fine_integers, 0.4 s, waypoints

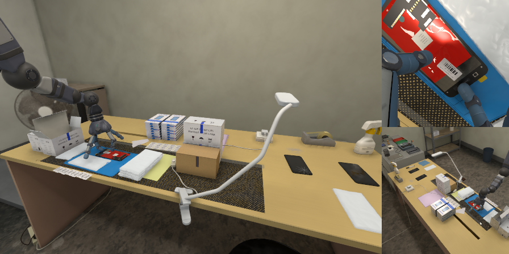R 338 -61 25, -3 -20 -98, 4 98 -20, 52, tips 0 -32 147, 115 0 129, 0 36 145, -114 0 129. Base. Camera -292 -703 445, 89 29 -36, 31 -95 0
33782,-6108,2515,-648,-30945,3190,5249,0,-3242,14672,11488,1,12878,32,3607,14489,-11425,0,12912,0,0,0

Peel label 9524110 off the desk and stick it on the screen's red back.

33359,-6127,1996,-626,-30854,3396,6966,0,-3305,14678,11495,1,12850,-40,5252,15181,-11408,1,12943,6,-22,0
